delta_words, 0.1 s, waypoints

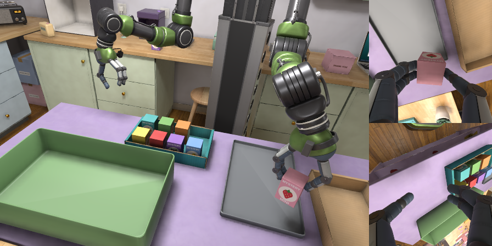R -258 429 875, 28 89 -37, 82 -42 -40, 65, tips 0 -42 141, 12 40 142, -12 40 142. L 293 421 399, 0 100 0, 76 0 -65, 45, tips 0 31 145, 12 -31 147, -12 -31 147. Base. Camera 577, 3 57 82, 100 -6 0

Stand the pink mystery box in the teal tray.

R left 1 away 1 tipaway 0 close 1t500500501i500500500m500500500 L left 36 up 13 away 55 cw 11 close 15t500491499i500508499m500508499 B500500500
